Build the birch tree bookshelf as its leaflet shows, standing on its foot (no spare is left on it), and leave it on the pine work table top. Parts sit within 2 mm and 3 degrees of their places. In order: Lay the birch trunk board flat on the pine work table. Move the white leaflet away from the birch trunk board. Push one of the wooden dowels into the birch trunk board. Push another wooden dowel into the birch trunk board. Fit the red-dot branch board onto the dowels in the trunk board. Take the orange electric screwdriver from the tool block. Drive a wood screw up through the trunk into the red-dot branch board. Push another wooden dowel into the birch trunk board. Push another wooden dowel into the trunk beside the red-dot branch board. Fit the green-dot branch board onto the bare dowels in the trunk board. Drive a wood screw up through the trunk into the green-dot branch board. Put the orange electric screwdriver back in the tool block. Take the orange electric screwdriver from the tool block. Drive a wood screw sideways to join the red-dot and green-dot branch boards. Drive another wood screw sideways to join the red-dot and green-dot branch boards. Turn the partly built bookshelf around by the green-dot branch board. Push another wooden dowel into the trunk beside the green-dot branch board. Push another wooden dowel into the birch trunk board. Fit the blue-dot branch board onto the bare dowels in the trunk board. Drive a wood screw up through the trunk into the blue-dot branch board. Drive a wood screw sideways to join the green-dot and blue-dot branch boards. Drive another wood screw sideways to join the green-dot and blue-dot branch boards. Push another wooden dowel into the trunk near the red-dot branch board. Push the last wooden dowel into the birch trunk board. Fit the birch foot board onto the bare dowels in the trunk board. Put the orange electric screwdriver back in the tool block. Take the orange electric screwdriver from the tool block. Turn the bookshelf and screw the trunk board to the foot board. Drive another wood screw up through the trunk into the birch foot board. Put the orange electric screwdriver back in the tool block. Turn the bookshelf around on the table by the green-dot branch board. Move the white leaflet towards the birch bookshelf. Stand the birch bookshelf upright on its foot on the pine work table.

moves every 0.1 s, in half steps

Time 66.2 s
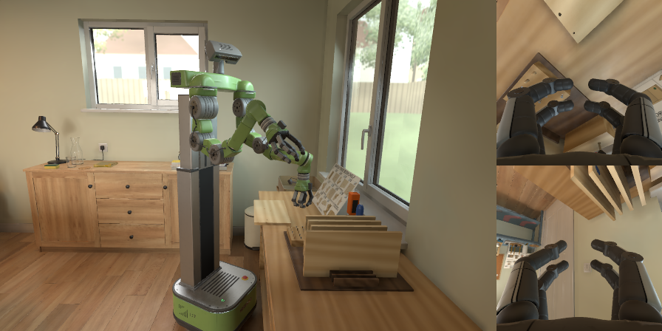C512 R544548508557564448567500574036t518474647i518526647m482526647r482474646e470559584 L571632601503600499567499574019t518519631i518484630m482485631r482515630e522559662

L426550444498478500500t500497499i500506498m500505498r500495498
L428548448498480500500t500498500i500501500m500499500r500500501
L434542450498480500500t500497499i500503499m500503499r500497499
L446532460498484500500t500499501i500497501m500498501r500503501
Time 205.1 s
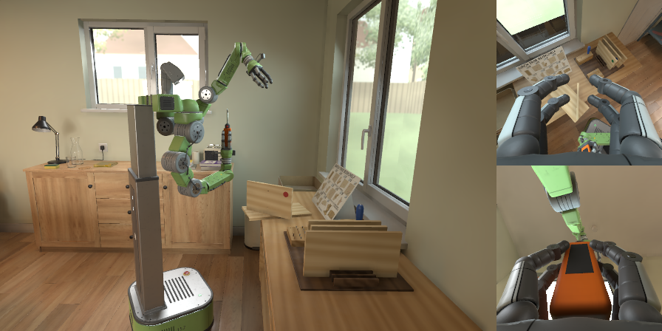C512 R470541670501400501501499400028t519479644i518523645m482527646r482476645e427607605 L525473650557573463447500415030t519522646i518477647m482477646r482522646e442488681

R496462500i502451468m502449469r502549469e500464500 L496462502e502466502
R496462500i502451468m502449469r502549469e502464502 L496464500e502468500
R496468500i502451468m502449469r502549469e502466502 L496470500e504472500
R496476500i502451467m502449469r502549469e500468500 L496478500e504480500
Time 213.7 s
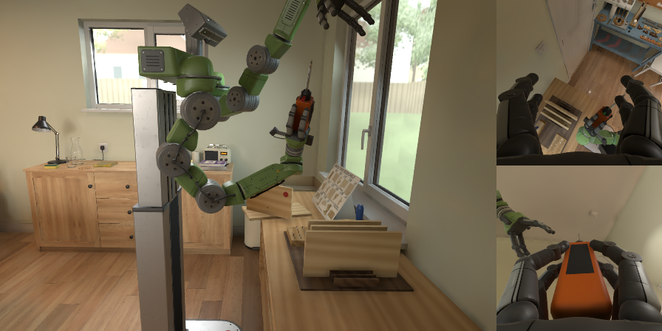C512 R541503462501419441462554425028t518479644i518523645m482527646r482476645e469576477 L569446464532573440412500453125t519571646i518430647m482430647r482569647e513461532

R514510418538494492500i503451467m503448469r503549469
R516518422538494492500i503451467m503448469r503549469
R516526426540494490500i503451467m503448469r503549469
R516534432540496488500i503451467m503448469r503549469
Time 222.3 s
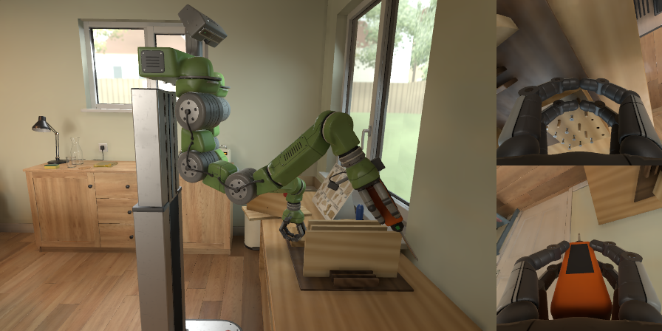C512 R588567418554582480535500594028t518479644i518523645m482527646r482476645e498562457 L553650549502600504413500550000t519507631i518494631m482492631r482509631e478582569

Ri504450467m504448469r504549470 L498492502i500503497
Ri504450467m504448469r504549470 L498486502t500499499m500504498
Ri504451467m504448469r504549470 L498482502i500502499
Ri504451467m504448469r504549470 L498482500
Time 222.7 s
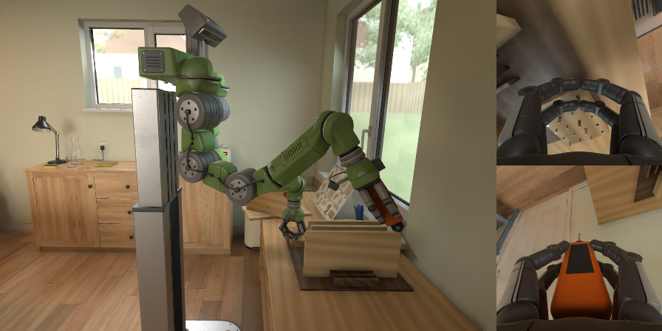C512 R588567418554582480535500594028t518479644i518523645m482527646r482476645e498562457 L553648549502600503413500550000t519507630i518494630m482492631r482508631e478581569

Ri504451467m504448469r504549470 L498484500
Ri504451467m504448469r504549470 L498486502
Ri504451467m504448469r504549470 L498490502
Ri504451467m504448469r504549470
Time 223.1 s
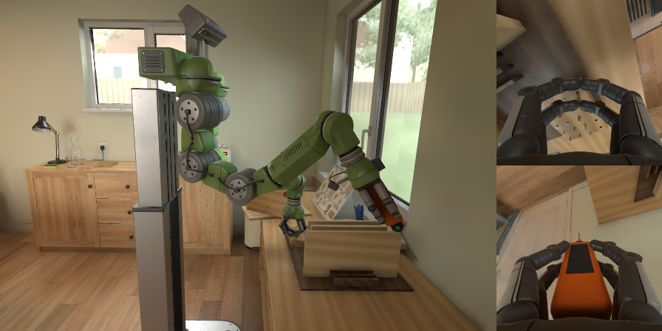C512 R588567418554582480535500594028t518479644i518523645m482527646r482476645e498562457 L553645549502600503413500550000t519507630i518494630m482492631r482508631e477581569

Ri504451467m504448469r504549470
Ri504450467m504448469r504549470
Ri504450467m504448469r504549470
Ri504451467m504448469r504549470 L498498502
Ri504451467m504448469r504549470 L498476502
Ri504451467m504448469r504549470 L498446502
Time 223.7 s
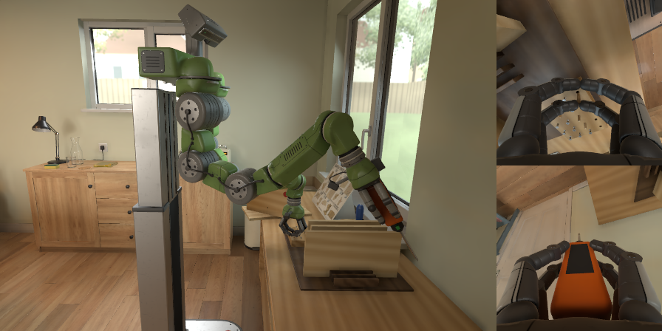C512 R588567418554582480535500594028t518479644i518523645m482527646r482476645e498562457 L553643549502600503413500550000t519508630i518494630m482492631r482508631e477580569

Ri504450467m504448469r504549470 L500418502
Ri504450467m504448469r504549470 L498400502
Ri504451467m504448469r504549470 L498388500
Ri504451467m504448469r504549470 L498386500
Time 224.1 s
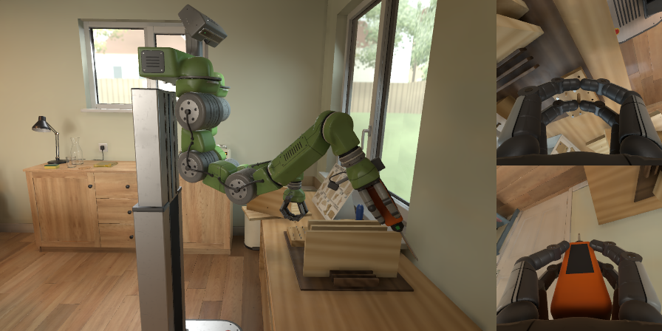C512 R588567418554582480535500594028t518479644i518523645m482527646r482476645e498562457 L553623549503600503413501550000t519508630i518494630m482492631r482508631e478574569

Ri504451467m504448469r504549470 L500390504
Ri504450467m504448469r504549470 L504396512
Ri504450467m504448469r504549470 L512416530
Ri504451467m504448469r504549470 L522440550
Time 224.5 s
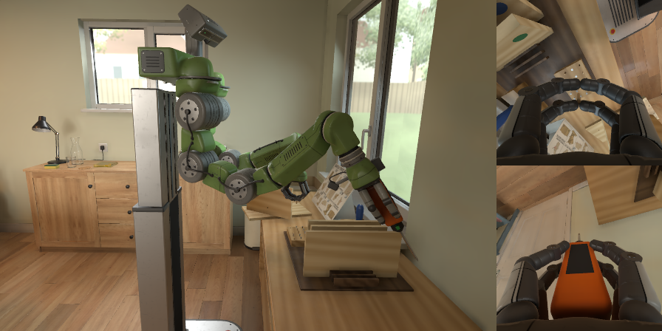C512 R588567418554582480535500594028t518479644i518523645m482527646r482476645e498562457 L554604550503600503413501550000t519508630i518494630m482492631r482508631e481563568

Ri504451467m504448469r504549470 L532466574
Ri504451467m504448469r504549470 L538486594
Ri504450467m504448469r504549470 L538496606e532492522
Ri504450467m504448469r504549470 L532500610e530490526
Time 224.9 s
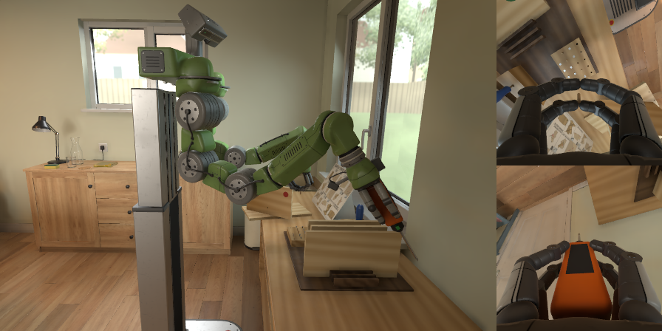C512 R588567418554582480535500594028t518479644i518523645m482527646r482476645e498562457 L562598569501600503413500550000t519508630i518494630m482492631r482508631e488560572

Ri504451467m504448469r504549470e500500500 L524498612e524488528
Ri504451467m504448469r504549470 L518500612
Ri504451467m504448469r504549470 L512498614
Ri504450467m504448469r504549470 L506498614
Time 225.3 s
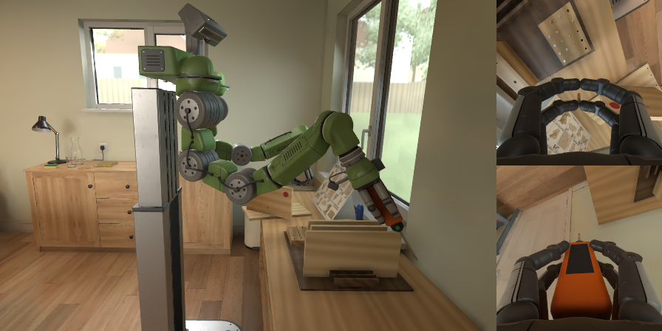C512 R587567418554582480535500594028t518479644i518523645m482527646r482476645e498562457 L566598592501600503413500550000t519508630i518494630m482492631r482508631e493558578

Ri504450467m504448469r504549470 L500498614
Ri504451467m504448469r504549470 L492500614
Ri504451467m504448469r504549470 L486500614502502500500
Ri504451467m504448469r504549470 L480498612
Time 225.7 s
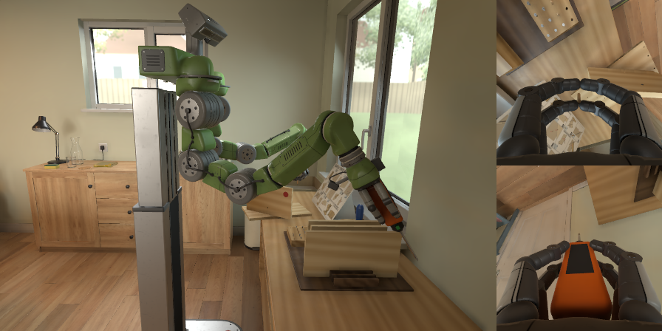C512 R588567418554582480535500594028t518479644i518523645m482527646r482476645e498562457 L565598616501600503414500550000t519508630i518494630m482492631r482508631e496558587

Ri504450467m504448469r504549470 L474498610
Ri504450467m504448469r504549470 L468500608
Ri504451467m504448469r504549470 L462498608
Ri504451467m504448469r504549470 L456498606
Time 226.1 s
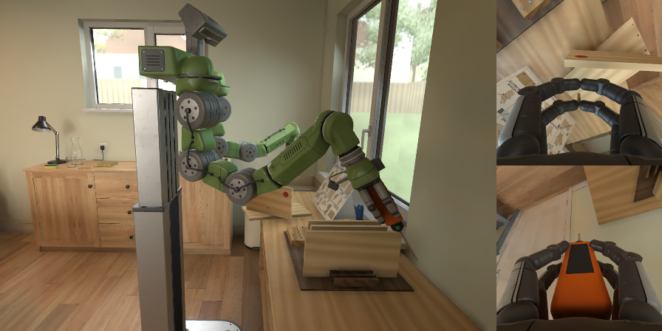C512 R588567418554582480535500594028t518479644i518523645m482527646r482476645e498562457 L559598639501600502414500551000t519508630i518494630m482492631r482508631e497557596

Ri504451467m504448469r504549470 L450498604
Ri504450467m504448469r504549470 L446500600
Ri504450467m504448469r504549470 L448510588
Ri504451467m504448469r504549470 L454526572
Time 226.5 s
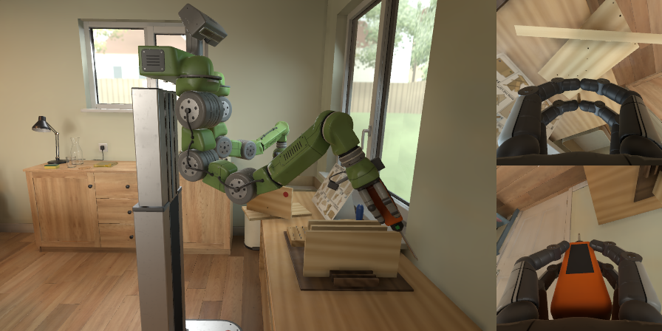C512 R588567418554582480535500594028t518479644i518523645m482527646r482476645e498562457 L549599660501600502414500551000t519508630i518494630m482492631r482508631e495557606

Ri504451467m504448469r504549470 L468554550
Ri504451467m504448469r504549470 L482578528
Ri504450467m504448469r504549470 L492598510
Ri504450467m504448469r504549470 L496608500
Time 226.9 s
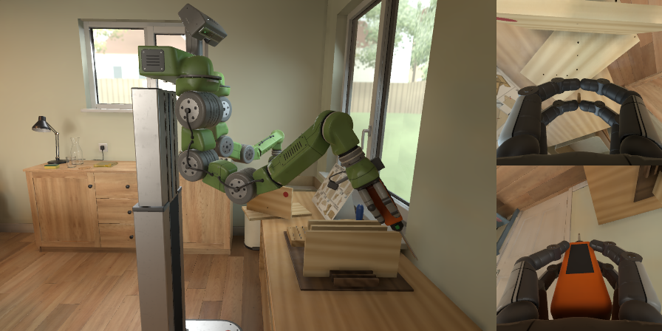C512 R588567418554582480535500594028t518479644i518523645m482527646r482476645e498562457 L544614668501600502414500551000t519508630i518494630m482492631r482508631e494564609

Ri504451467m504448469r504549470e502496500 L498614498502500498500e492550490
Ri504451467m504448469r504549470 L498614498
Ri504451467m504448469r504549470 L498608498
Ri504450467m504448469r504549470 L498598498
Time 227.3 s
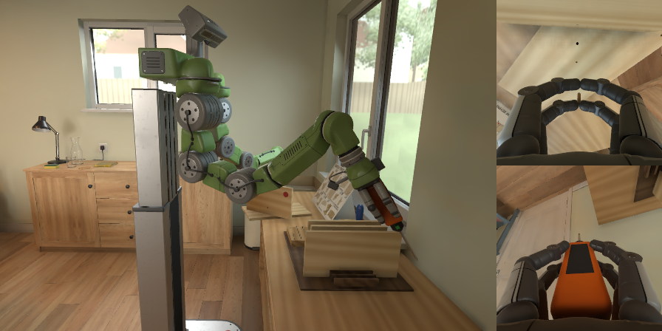C512 R588567418554582480535500594028t518479644i518523645m482527646r482476645e498561457 L544637668501600502414500551000t519508630i518494630m482492631r482508631e493572608

Ri504450467m504448469r504549470 L498580496
Ri504451467m504448469r504549470 L498554496
Ri504451467m504448469r504549470 L498528496
Ri504451467m504448469r504549470 L498510496
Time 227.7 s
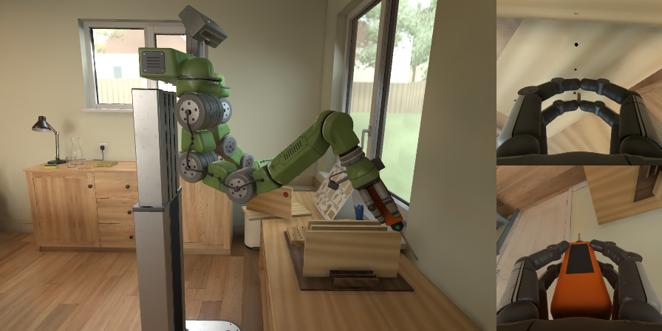C512 R588567418554582480535500594028t518479644i518523645m482527646r482476645e498562458 L544650668501600502414500551000t519508630i518494630m482492631r482508631e494574609

Ri504450467m504448469r504549470
Ri504450467m504448469r504549470
Ri504451467m504448469r504549470
Ri504451467m504448469r504549470 L502502496
Ri504451467m504448469r504549470 L506504496
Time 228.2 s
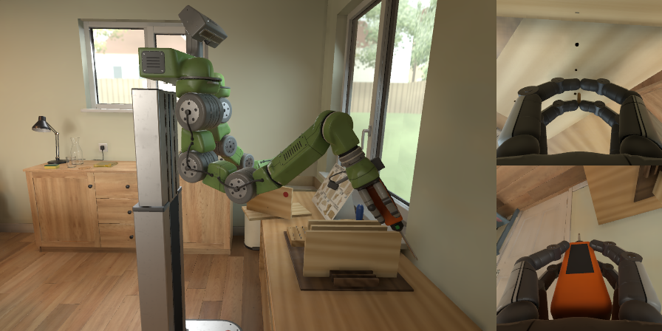C512 R588567418554582480535500594028t518479644i518523645m482527646r482476645e498562458 L544650668501600502414500551000t519508630i518494630m482492631r482508631e494574609

Ri504450467m504448469r504549470 L508504498504500498500
Ri504450467m504448469r504549470 L508504500
Ri504450467m504448469r504549470 L506506498
Ri504451467m504448469r504549470 L504506498
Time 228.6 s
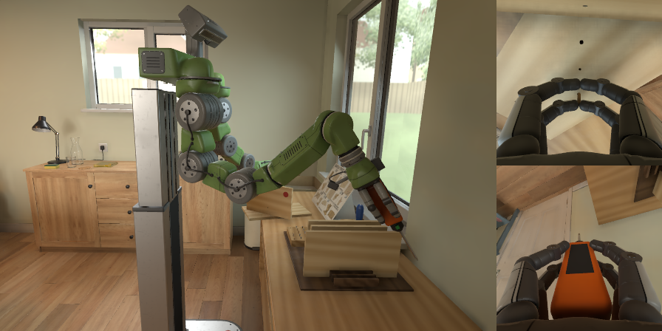C512 R588567418554582480535500594028t518479644i518523645m482527646r482476645e498562457 L546652667502600504414500551000t519508630i518494630m482492631r482508631e495574609

Ri504451467m504448469r504549470 L502506500
Ri504451467m504448469r504549470 L500506500
Ri504450467m504448469r504549470 L498506498
Ri504450467m504448469r504549470 L498508498
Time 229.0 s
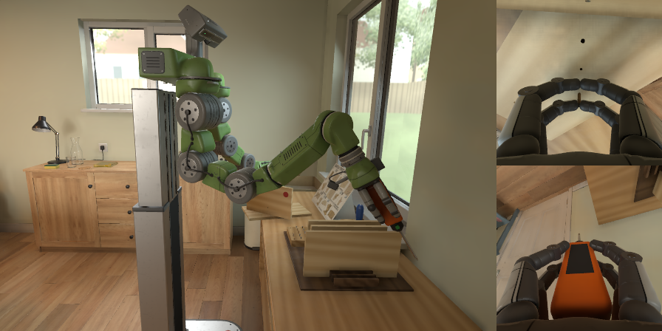C512 R587567418554582480535500594028t518479644i518523645m482527646r482476645e498562457 L547653668502600504414500551000t519508630i518494630m482492631r482508631e495574609

Ri504450467m504448469r504549470
Ri504451467m504448469r504549470 L496506498
Ri504451467m504448469r504549470
Ri504451467m504448469r504549470
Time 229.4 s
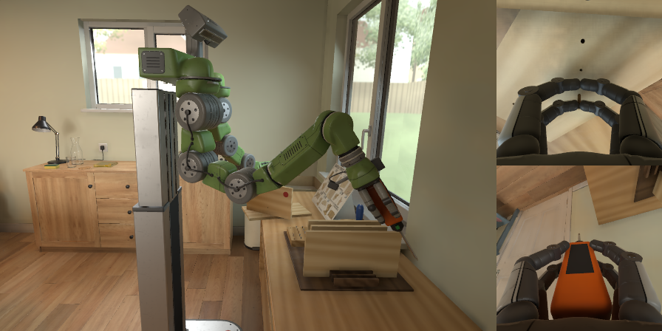C512 R588567418554582480535500594028t518479644i518523645m482527646r482476645e498562457 L547654668502600504414500551000t519508630i518494630m482492631r482508631e495574609

Ri504450467m504448469r504549470
Ri504450467m504448469r504549470
Ri504450467m504448469r504549470
Ri504451467m504448469r504549470
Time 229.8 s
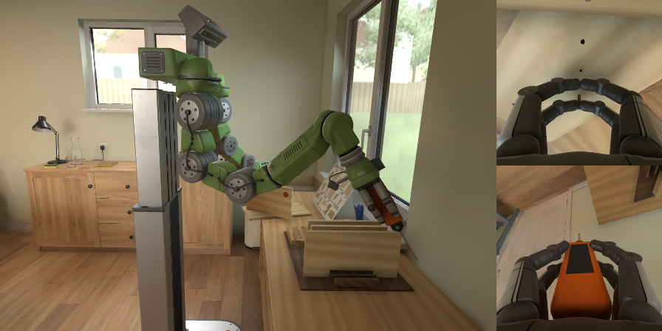C512 R588567418554582480535500594028t518479644i518523645m482527646r482476645e498562458 L546654667502600504414500551000t519508630i518494630m482492631r482508631e495574609

Ri504451467m504448469r504549470 L498502500
Ri504450467m504448469r504549470
Ri504450467m504448469r504549470 L498504500
Ri504450467m504448469r504549470 Lt500501500i500500499m500502499r500498499
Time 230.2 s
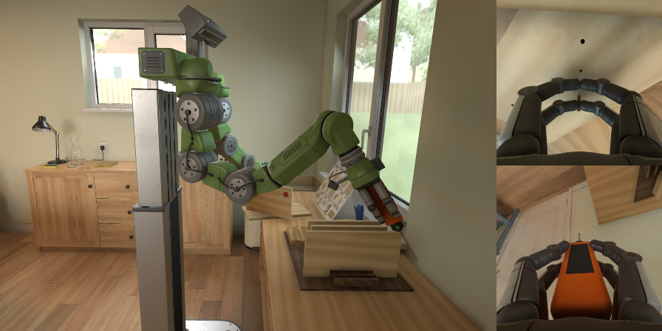C512 R588567418554582480535500594028t518479644i518523645m482527646r482476645e498562458 L546654668502600504414500551000t519508630i518494630m482492631r482508631e495574609

Ri504451467m504448469r504549470 L498500498t500504500i500496500m500498499r500502499
Ri504451467m504448469r504549470 Lt500506501i500492501m500494500r500505500
Ri504450467m504448469r504549470 Lt500506501i500492501r500507501
Ri504450467m504448469r504549470 Lr500505501
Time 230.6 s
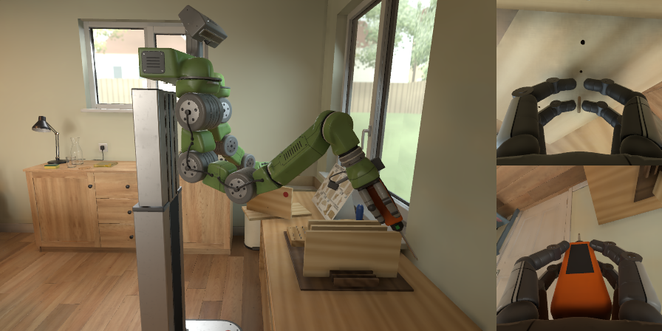C512 R588567418554582480535500594028t518479644i518523645m482527646r482476645e498562457 L546655667502600504414500551011t519514631i518487630m482487631r482513631e495574609

Ri504450467m504448469r504549470
Ri504451467m504448469r504549470 Lm500499500
Ri504451467m504448469r504549470
Ri504450467m504448469r504549470 L498494500
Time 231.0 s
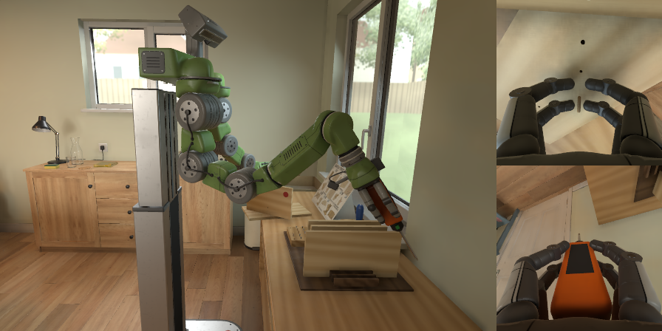C512 R588567418554582480535500594028t518479644i518523645m482527646r482476645e498562457 L546654667502600504414500551014t519515631i518486631m482486631r482514631e495574609

Ri504450467m504448469r504549470 L500490502
Ri504450467m504448469r504549470 L500490502
Ri504451467m504448469r504549470 L498490500
Ri504451467m504448469r504549470 L498492500
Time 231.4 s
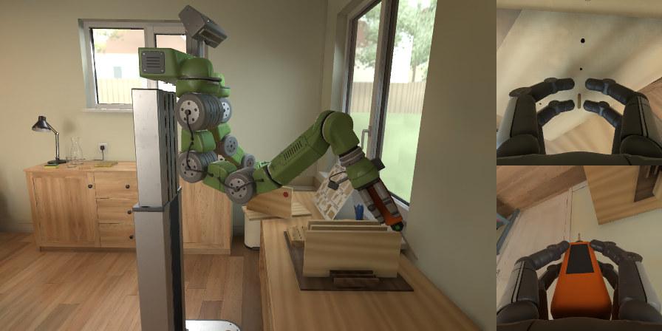C512 R588567418554582480535500594028t518479644i518523645m482527646r482476645e498562458 L547653668502600504414500551014t519515631i518486631m482486631r482514631e495574609

Ri504450467m504448469r504549470 L498492500
Ri504450467m504448469r504549470
Ri504450467m504448469r504549470
Ri504451467m504448469r504549470 L498498500t500498500i500502500m500502500r500498500
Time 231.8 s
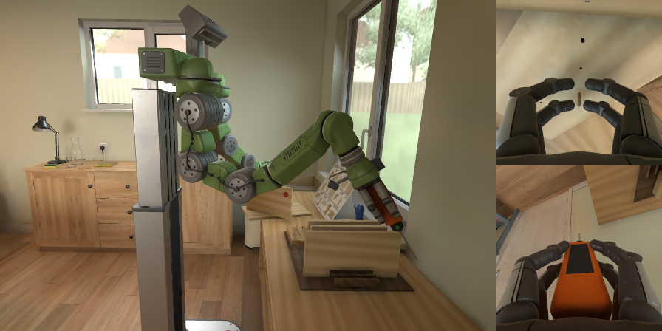C512 R588567418554582480535500594028t518479644i518523645m482527646r482476645e498562458 L547652668502600504414500551013t519515631i518486631m482486631r482514631e495573609

Ri504451467m504448469r504549470 Lt500494500i500505500m500505500r500495500
Ri504450467m504448469r504549470 Lr500495500
Ri504450467m504448469r504549470 Lt500495500i500505500m500505500r500495500
Ri504450467m504448469r504549470 Lt500496500i500505500m500505500r500495500
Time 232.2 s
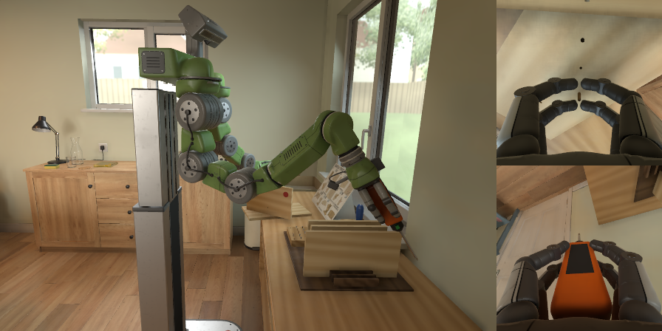C512 R588567418554582480535500594028t518479644i518523645m482527646r482476645e498562458 L547652668502600504414500551002t519509631i518491631m482491631r482509631e495573609

Ri504451467m504448469r504549470 Lt500497500i500505500m500505500r500495500
Ri504451467m504448469r504549470 Lt500496500i500505500m500504500r500496500
Ri504450467m504448469r504549470 L498502500t500498498i500505497m500505497r500495497
Ri504450467m504448469r504549470 L498508500t500494495i500510493m500511493r500489493
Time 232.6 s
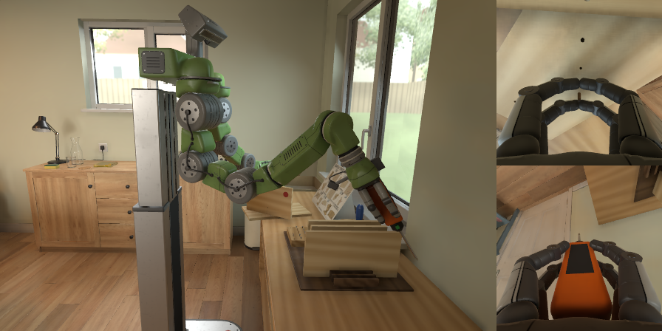C512 R588567418554582480535500594028t518479644i518523645m482527646r482476645e498562458 L547653668502600504414500551000t519506631i518494631m482494631r482506631e495573609

Ri504450467m504448469r504549470 L498510500t500498498i500504497m500505497r500495497
Ri504450467m504448469r504549470 L498512500
Ri504450467m504448469r504549470 L498512498m500504498r500496498
Ri504450467m504448469r504549470 L498516498i500503499m500503499r500497499
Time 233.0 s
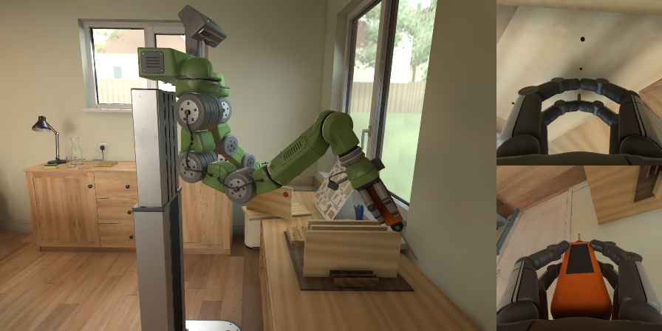C512 R587567418554582480535500594028t518479644i518523645m482527646r482476645e498561458 L547654668502600505414500551000t519506630i518494630m482494630r482506630e495573610

Ri504450467m504448469r504549470 L498518498t500499499
Ri504450467m504448469r504549470 L496520498
Ri504450467m504448469r504549470 L496520498i500503498
R500496504i504450467m504448469r504549470 L496520498m500502500r500497500
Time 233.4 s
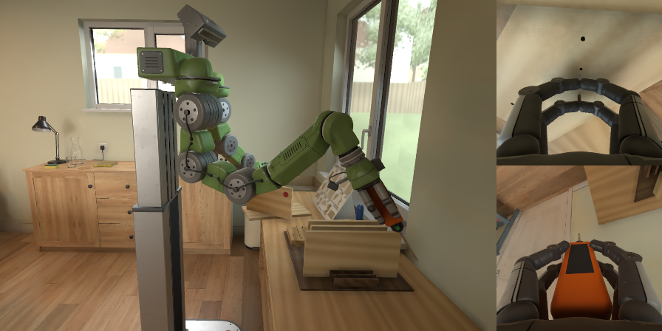C512 R587567418554582480535500594028t518479644i518523645m482527646r482476645e498562457 L547654668503600505414500551000t519507631i518494630m482494628r482506628e496573610

Ri504450467m504448469r504549470
Ri504450467m504448469r504549470
Ri504450467m504448469r504549470
Ri504450467m504448469r504549470 Li500502499
Ri504450467m504448469r504549470
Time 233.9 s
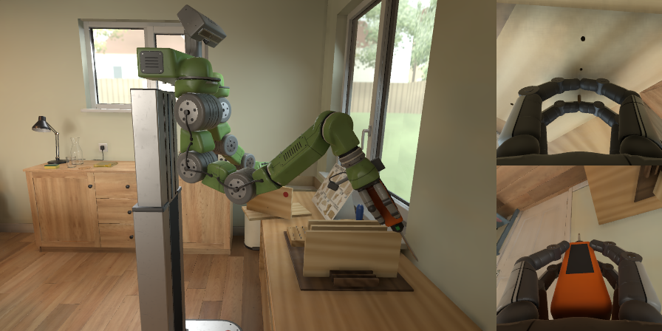C512 R587567418554582480535500594028t518479644i518523645m482527646r482476645e498562457 L547655668503600506414500550000t519507630i518494630m482494627r482507627e495574609

Ri504450467m504448469r504549470 L496506498
Ri504450467m504448469r504549470 L496492496r500498502
Ri504450467m504448469r504549470 L498472494498502500500m500502501r500498501
Ri504450467m504448469r504549470 L504454494498504500500m500502500
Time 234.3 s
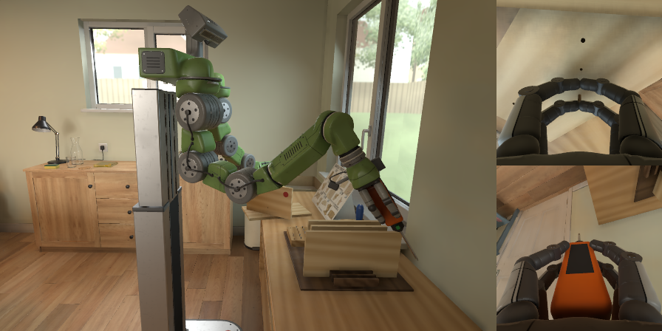C512 R588567418554582480535500594028t518479644i518523645m482527646r482476645e498562457 L547654668502600504414500551000t519507630i518494630m482494630r482507630e495574608

Ri504450467m504448469r504549470 L520446488498510500500t500501499i500500499m500500499r500500499
Ri504450467m504448469r504549470 L538450482498518502500t500506500i500494500m500494500r500506500
Ri504450467m504448469r504549470 L556456474500528502500t500509500i500490500m500490500r500510500
Ri504450467m504448469r504549470 L570460468500534502500i500490501m500490501r500510501
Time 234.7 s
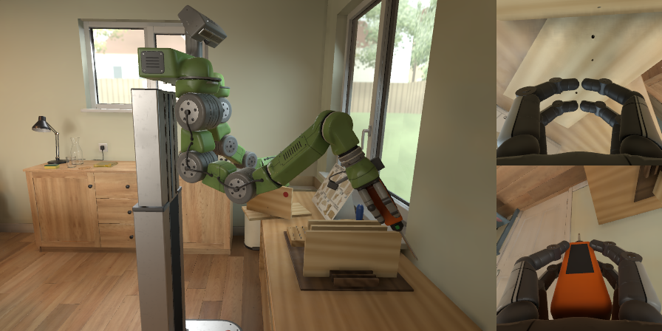C512 R587567418554582480535500594028t518479644i518523645m482527646r482476645e498562457 L555642664502600504421499561006t519512630i518490630m482489630r482511630e499571608

Ri504450467m504448469r504549470 L570464462498536502500r500506501
Ri504450467m504448469r504549470 L564466458498538502500i500497500
Ri504450467m504448469r504549470 L554468454498538500500m500499500
Ri504450467m504448469r504549470 L546470450498538500500m500501500
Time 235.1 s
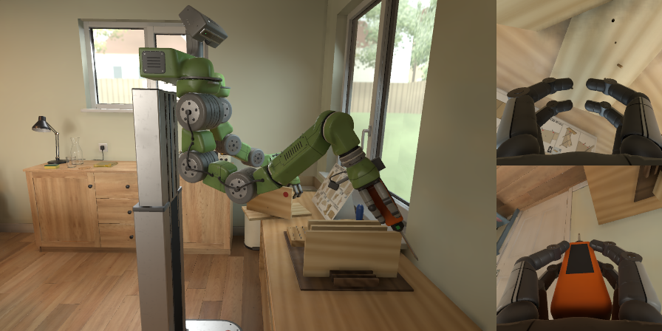C512 R588567418554582480535500594028t518479644i518523645m482527646r482476645e498562457 L569635656502600503441499580017t519516630i518484631m482483631r482517631e506566607

Ri504450467m504448469r504549470 L538472444498538500500r500499500
Ri504450467m504448469r504549470 L532476440500538500500
Ri504450467m504448469r504549470 L524480434500538500500t500499500i500501500m500501500
Ri504450467m504448469r504549470 L518482430498538500500
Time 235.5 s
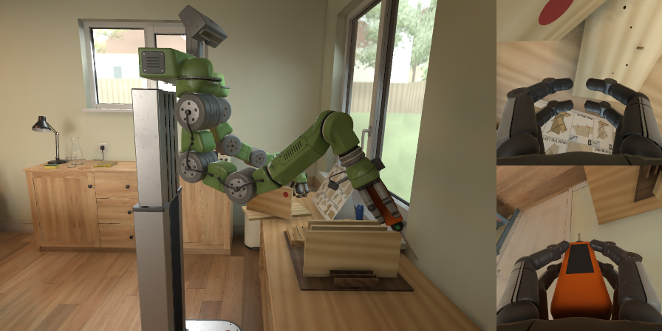C512 R588567418554582480535500594028t518479644i518523645m482527646r482476645e498562457 L576631645502600502462499593017t519516630i518484630m482484630r482516631e509566601

Ri504450467m504448469r504549470 L512484424498536502500
Ri504450467m504448469r504549470 L508488420498536502500
Ri504450467m504448469r504549470 L506490416498538500500
Ri504450467m504448469r504549470e502496500 L506490414498538500500e494516464
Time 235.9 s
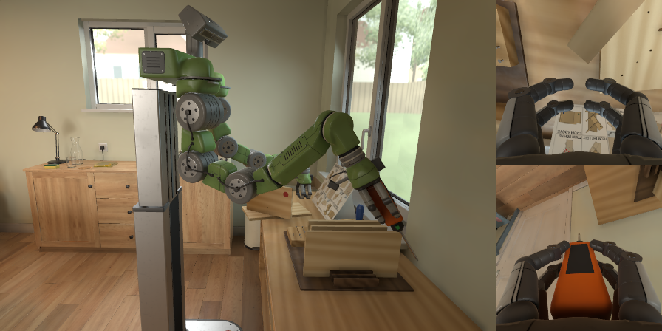C512 R588567418554582480535500594028t518479644i518523645m482527646r482476645e498562457 L579628627502600501492499600015t519515630i518484630m482484630r482516631e507568594

Ri504450467m504448469r504549470 L506494410498538500500e496514464
Ri504450467m504448469r504549470 L506496410498538502500e498508466
Ri504450467m504448469r504549470e504506500 L508496412498538502500e500506466
Ri504450467m504448469r504549470 L508498412498538500500
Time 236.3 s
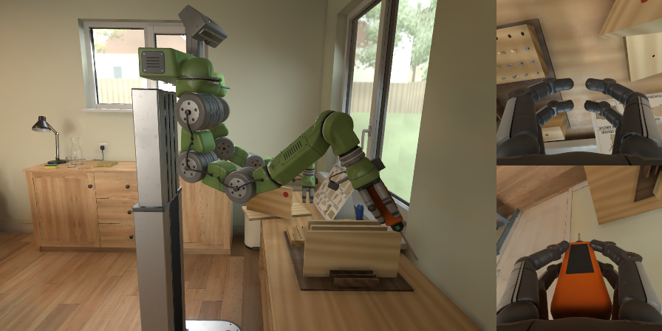C512 R588567418554582480535500594028t518479644i518523645m482527646r482476645e498561458 L581627607501600500520499598015t519515630i518484630m482484630r482516631e506571586

Ri504450467m504448469r504549470 L508500414496536500500
Ri504450467m504448469r504549470 L504502418496536500500
Ri504450467m504448469r504549470 L502506424498538500500
Ri504450467m505448469r504549470 L498508428498538500500
